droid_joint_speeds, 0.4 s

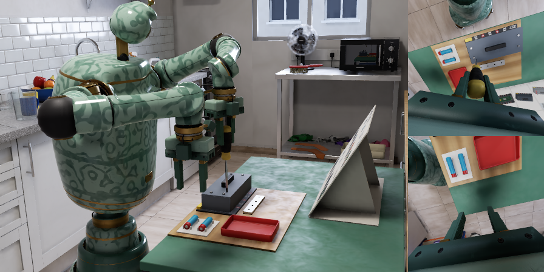R joints 115 73 -101 121 -120 110 -72, 417 -338 177, 0 1 -100, 99 -11 0, 50. L joints 124 -2 -103 84 -93 94 -161, 440 -80 227, 1 -1 -100, 56 83 0, 29. Torso joints 275. Base. Camera 768 -1375 568, -28 93 -24, 96 28 -3

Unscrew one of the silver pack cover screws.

[0.00, 0.00, 0.00, 0.00, 0.00, 0.00, 0.00, 0.54, -0.01, -0.05, 0.01, -0.01, 0.00, -0.01, 0.05, 0.83, 0.000, 0.000, 0.000, 0.000]
